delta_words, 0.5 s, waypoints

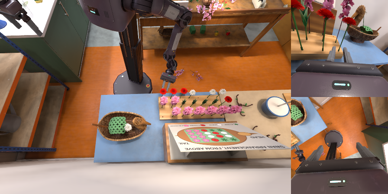R -530 424 505, -1 100 0, -92 -1 39, 110. L 130 910 433, -29 18 -94, -95 -20 26, 24. Base. Camera 960, -2 92 38, 100 2 0

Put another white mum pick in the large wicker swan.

R right 1 near 1 L right 185 up 15 near 4 tipaway 2 cw 7 tipright 13 B500500500
